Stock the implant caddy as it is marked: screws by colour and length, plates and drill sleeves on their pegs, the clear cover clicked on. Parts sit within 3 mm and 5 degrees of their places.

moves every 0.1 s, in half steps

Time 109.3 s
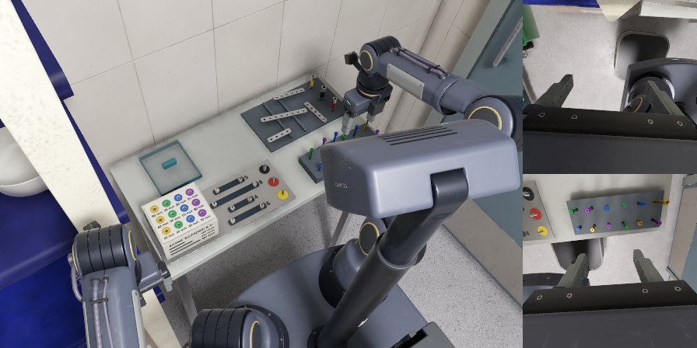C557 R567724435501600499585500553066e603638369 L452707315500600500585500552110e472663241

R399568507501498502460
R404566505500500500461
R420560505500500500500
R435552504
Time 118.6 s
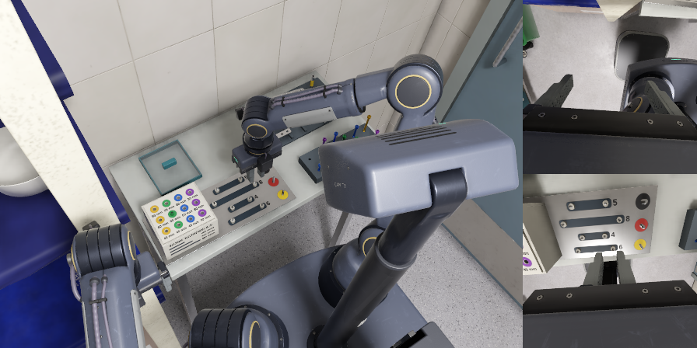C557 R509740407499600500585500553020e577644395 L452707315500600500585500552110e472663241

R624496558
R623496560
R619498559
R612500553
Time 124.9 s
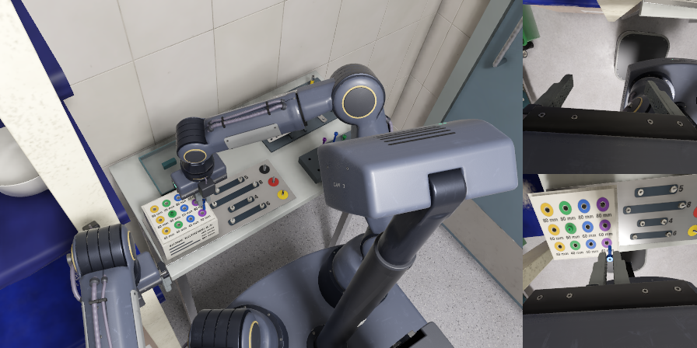C557 R473732382501600500585499553009e547650393 L452707315500600500585500552110e472663241

R457506473
R481512487
R497510497
hold
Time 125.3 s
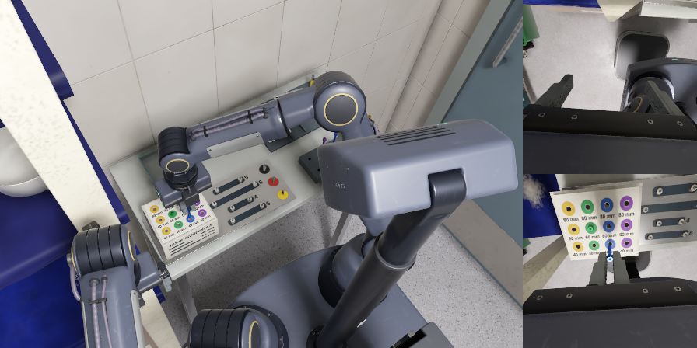C557 R467734378500600500585500553009e541652392 L452707315500600500585500552110e472663241

hold
R502498500
hold
R502502500496500499500
R502506500495500497500
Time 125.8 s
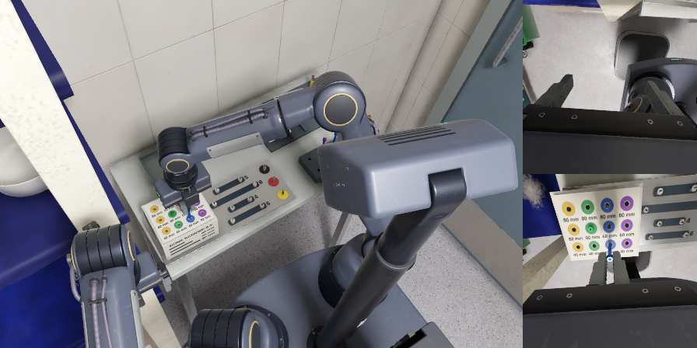C557 R467734378500600499585500553009e541653392 L452707315500600500585500552110e472663241

R503512503495500497500
R504518501
R504528501
R502536499
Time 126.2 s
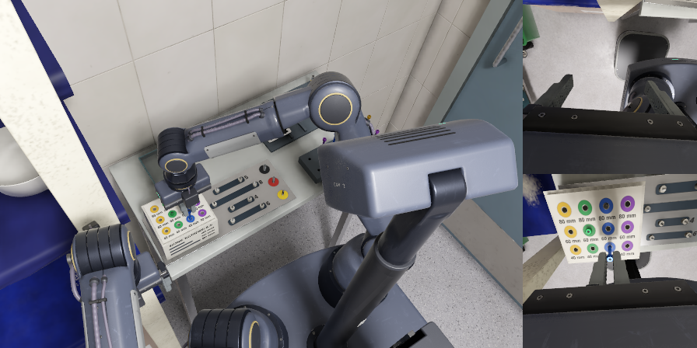C557 R467738379502600496585500553009e539654393 L452707315500600500585500552110e472663241

R502538499
R502534499
R502524500
R502514500
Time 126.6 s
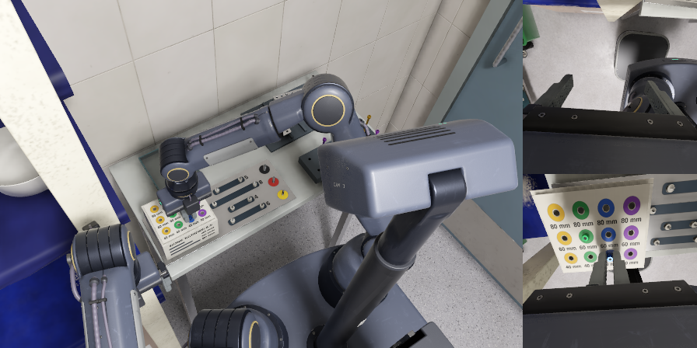C557 R467745379502600497585500553009e537656394 L452707315500600500585500552110e472663241

R504506499
R504502499
hold
hold
R502502499500500500511
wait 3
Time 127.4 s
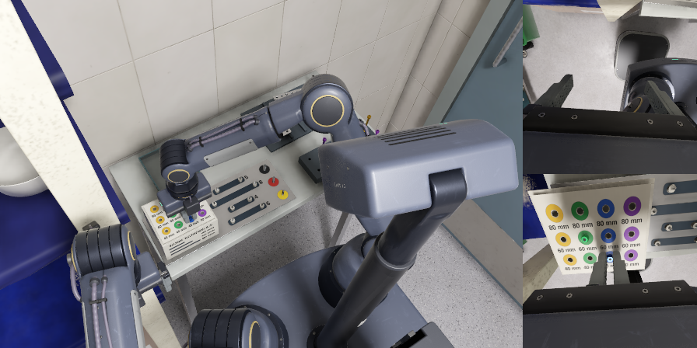C557 R467746379502600497585500553009e536657394 L452707315500600500585500552110e472663241

hold
hold
R504492501
R506478501
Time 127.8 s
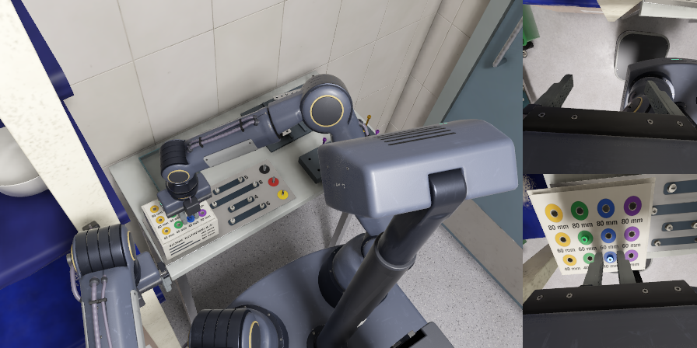C557 R467746379502600497585500553020e537657394 L452707315500600500585500552110e472663241

R519468513
R544470530e547482516
R572480551e570478526
R596490570502500500500e591474525
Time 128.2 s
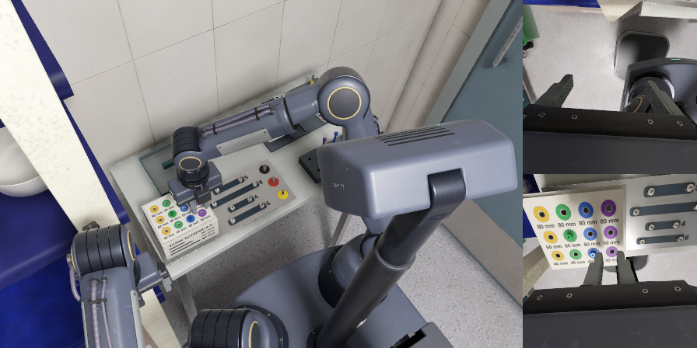C557 R473741383502600497585500553020e546653397 L452707315500600500585500552110e472663241

R606496576
R610498579
R612498580502498500500
R612498580
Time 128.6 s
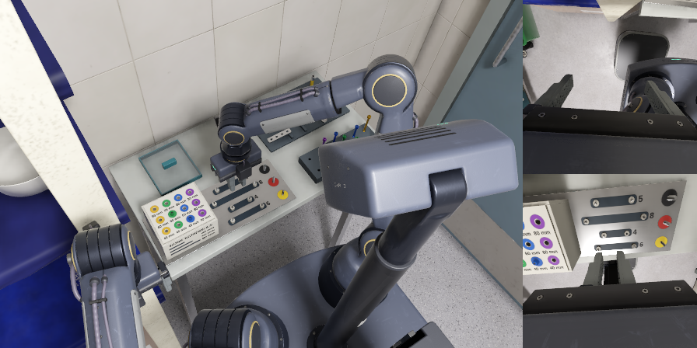C557 R497740401501600498585500553020e567647399 L452707315500600500585500552110e472663241

R615498583
R612498580
R612498580502500500500
R611498582
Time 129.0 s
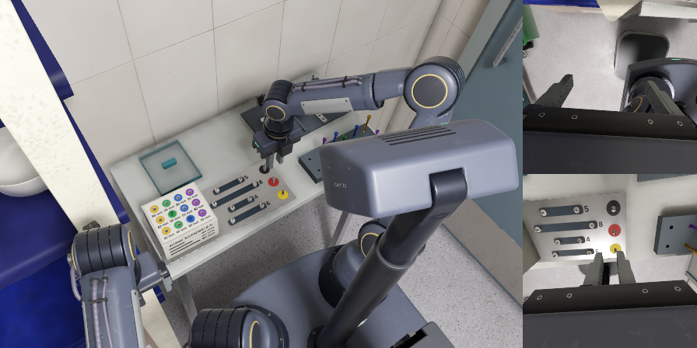C557 R521740418500600498585501553020e585644395 L452707315500600500585500552110e472663241

R613498582
R611498582502500500500
R601498573
R591502566502498499500
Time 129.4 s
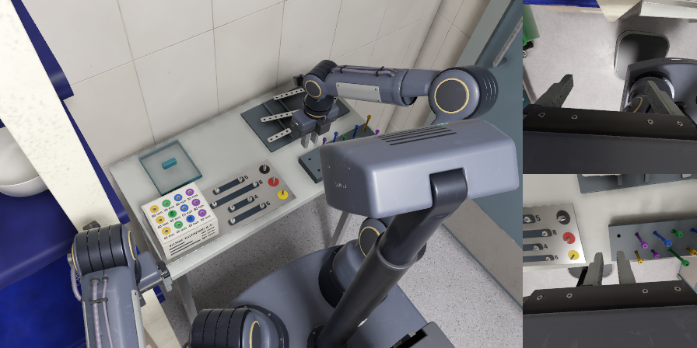C557 R544740435499600499585501553020e595643390 L452707315500600500585500552110e472663241

R566508548
R537516526
R518516511
hold
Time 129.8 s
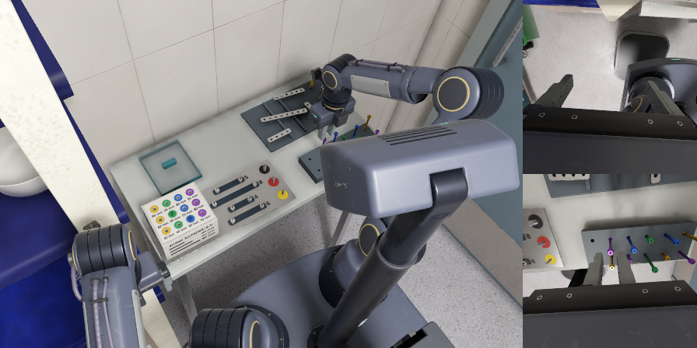C557 R553743442500600500584500554020e597644391 L452707315500600500585500552110e472663241

hold
hold
hold
R500506498
R500514498
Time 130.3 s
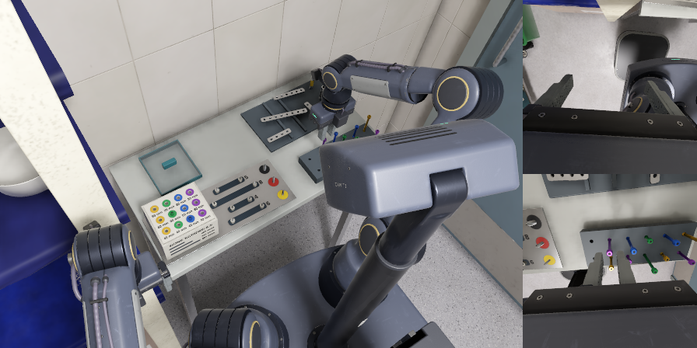C557 R553743442500600500584500554020e597644391 L452707315500600500585500552110e472663241

R500516498e505506512
R500514500
R500512500
R500510498
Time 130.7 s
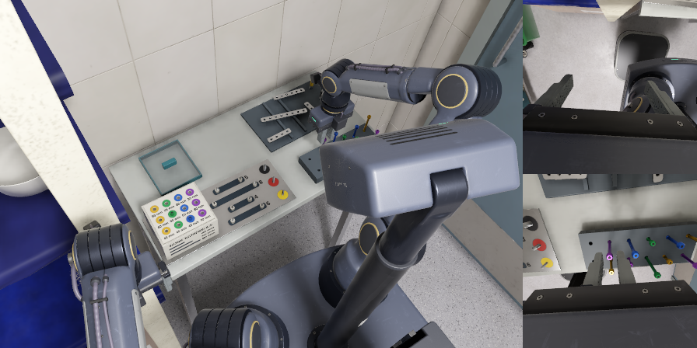C557 R553746442500600500584500554020e597645393 L452707315500600500585500552110e472663241

R500504498
hold
R500498500500500502480
hold
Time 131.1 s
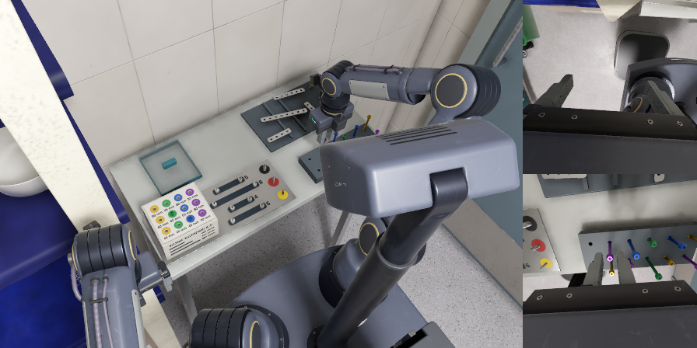C557 R553747442500600500584500554020e597646393 L452707315500600500585500552110e472663241

hold
hold
hold
hold
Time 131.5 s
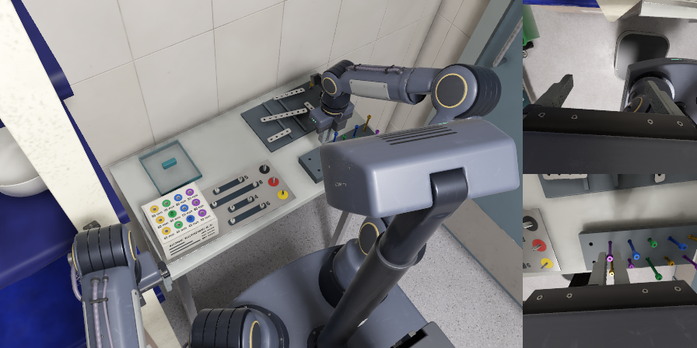C557 R553747442500600500584501554009e597646393 L452707315500600500585500552110e472663241

hold
hold
R500484498
R500468498
R500448498
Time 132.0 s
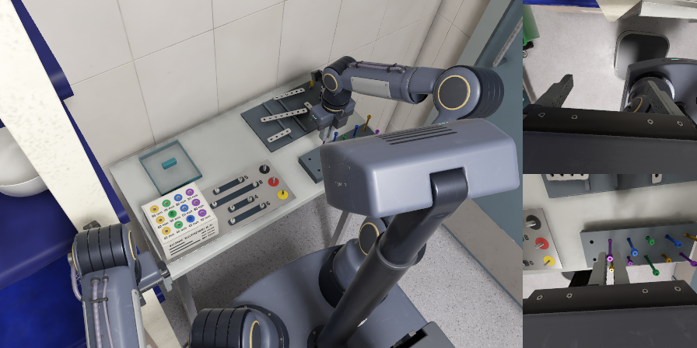C557 R553743442500600500584501554009e598645392 L452707315500600500585500552110e472663241

R495438495
R473444485
R447460472
R418474459
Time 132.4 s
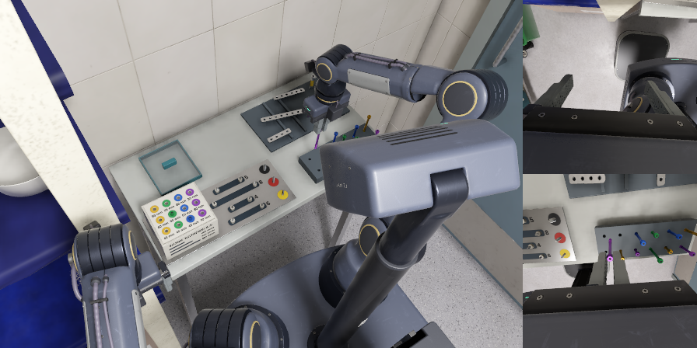C557 R546733438500600500584500554009e598643388 L452707315500600500585500552110e472663241

R398480447500502500500
R385482440
R385482440
R385484440
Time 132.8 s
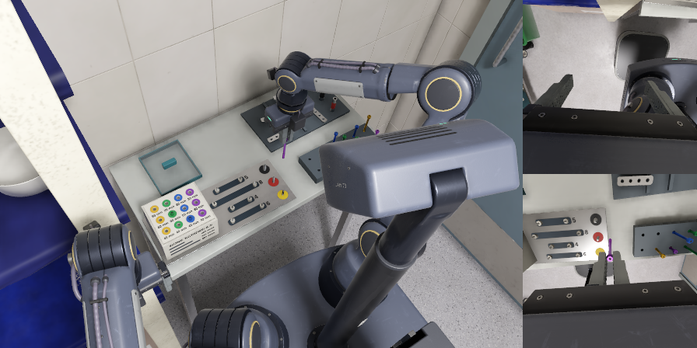C557 R522729426500600500585500553009e589644393 L452707315500600500585500552110e472663241

R389484443
R387482440
R387482440
R385482440e413520519
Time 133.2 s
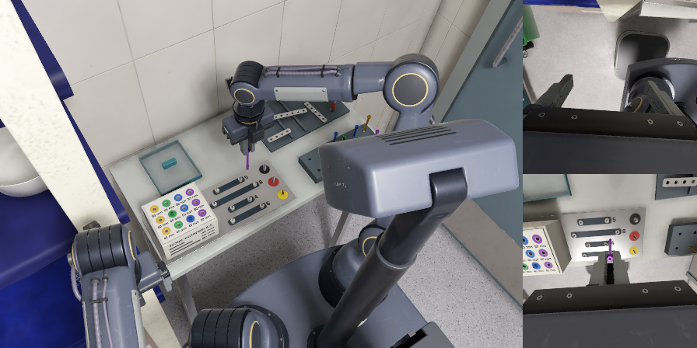C557 R497725414500600500585500553009e574646398 L452707315500600500585500552110e472663241

R385482440e408522514
R389484441500502502500e404524503
R391484441e401524493
R409490452e414524489
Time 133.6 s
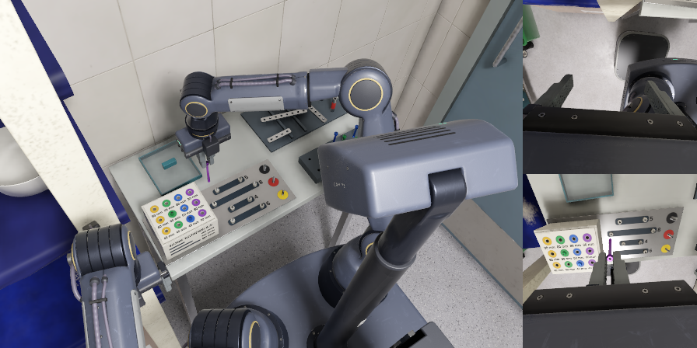C557 R474722402500600499585500553009e554651399 L452707315500600500585500552110e472663241

R425494460e429522486
R456506477
R478510488
R495508497
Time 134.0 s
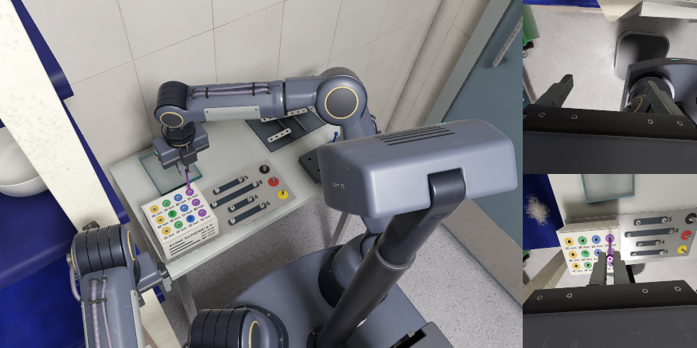C557 R465724397500600500585500553009e543655397 L452707315500600500585500552110e472663241

hold
hold
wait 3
R504496501
hold
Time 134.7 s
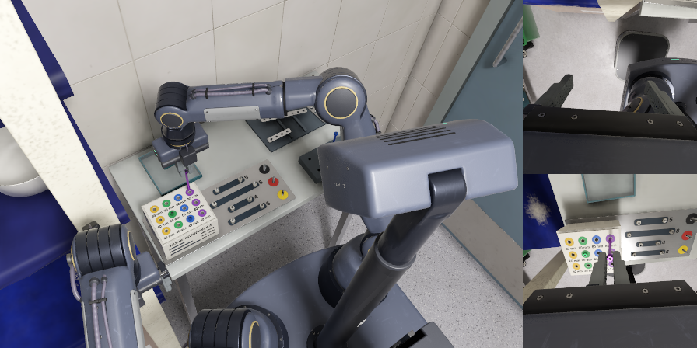C557 R465724397500600500585500553009e543655397 L452707315500600500585500552110e472663241

hold
hold
R505504497
R505508497
R504514499
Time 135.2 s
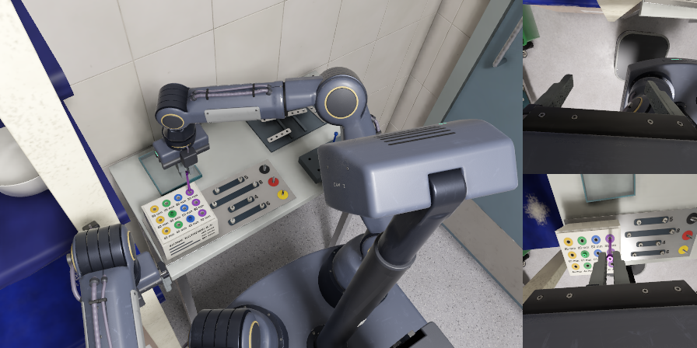C557 R465725397500600500585500553009e543655397 L452707315500600500585500552110e472663241

R502520499
R502532499
R502546499
R502560500
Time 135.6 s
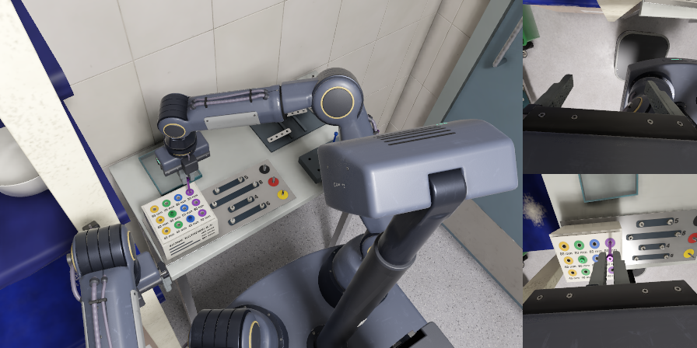C557 R465731397500600500585500553009e542656398 L452707315500600500585500552110e472663241

R504568499
R504562499
R502548499
R502530500
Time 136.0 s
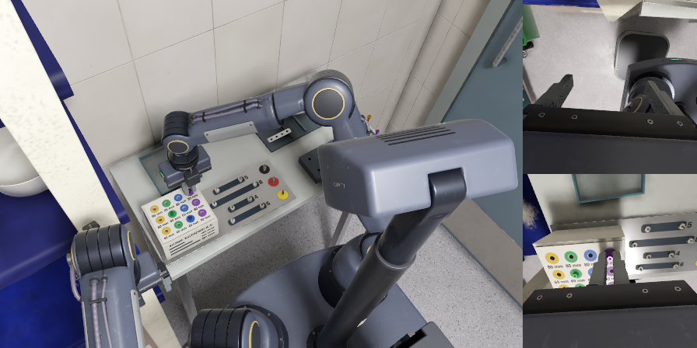C557 R465745397500600500585500553009e539659400 L452707315500600500585500552110e472663241

R502514500
R504506499
hold
hold
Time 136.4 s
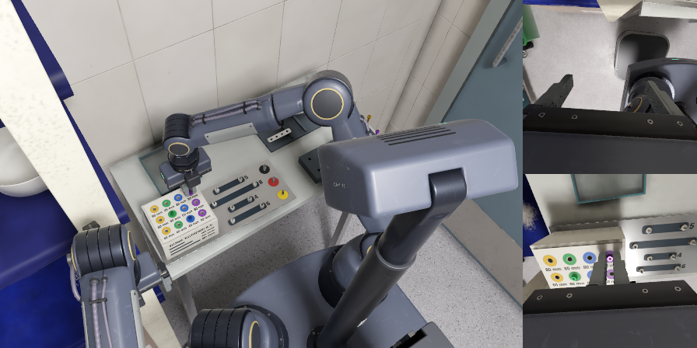C557 R465746397499600500585501553009e539660400 L452707315500600500585500552110e472663241

R502502499500500498500
hold
hold
R504502499500500500511
hold
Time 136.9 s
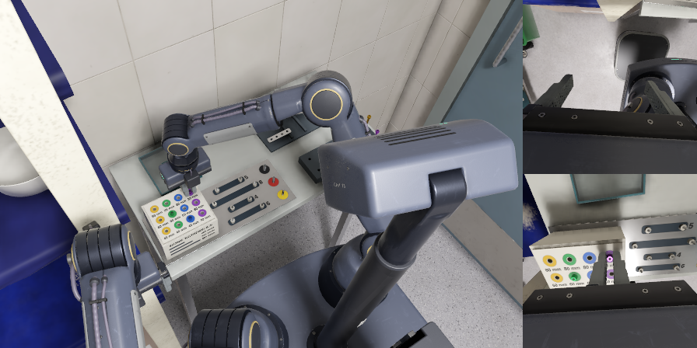C557 R465746397500600500585500553009e538660400 L452707315500600500585500552110e472663241

hold
hold
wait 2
R502496500
R502486500e507500506
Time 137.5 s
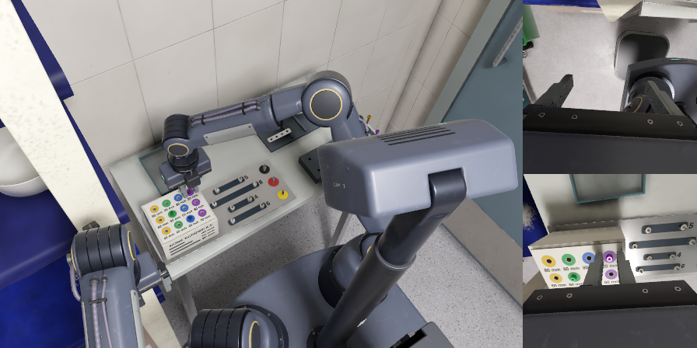C557 R465746397500600500585500553020e538660400 L452707315500600500585500552110e472663241

R508474502
R532470510
R561474520
R591482533
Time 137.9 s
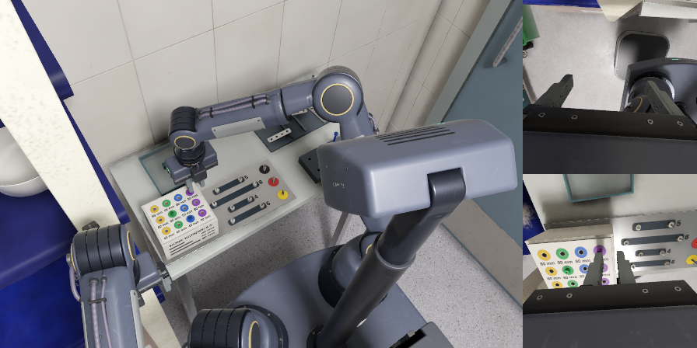C557 R471741399500600500585500553020e545656401 L452707315500600500585500552110e472663241

R613490543
R625496546
R623498544
R626498546500498500500
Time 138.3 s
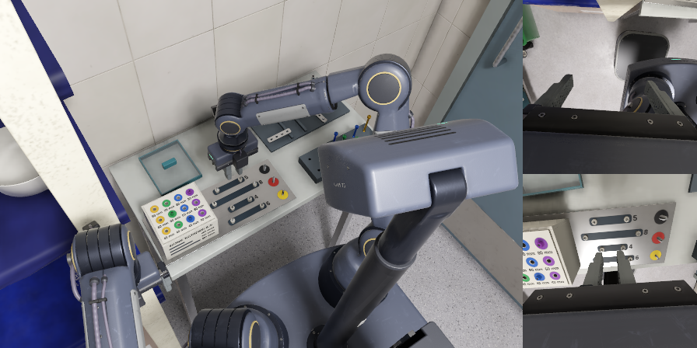C557 R495740409500600500585500553020e566649401 L452707315500600500585500552110e472663241

R625498546
R626498546e598482473
R626496546
R626496548
